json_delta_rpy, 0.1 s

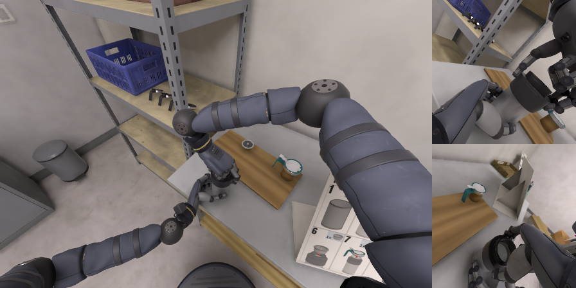R 429 -38 133, 0 0 -100, -52 -86 0, 69, tips 14 5 125, 23 90 126, 5 89 125, -10 43 56, -22 42 51. L 428 -33 50, 27 -94 -19, -96 -28 0, 63, tips 15 -9 124, 21 -86 125, 4 -87 125, -12 -86 122, -28 -82 109. Camera 129 -3 615, 67 -3 -74, -5 -100 0

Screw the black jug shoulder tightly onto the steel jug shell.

{"right": {"rotation": {"roll": -0.1, "pitch": -0.2, "yaw": -10.2}, "grip": 0.57}, "left": {"rotation": {"roll": 0.0, "pitch": 0.1, "yaw": 4.2}, "grip": 0.50}}
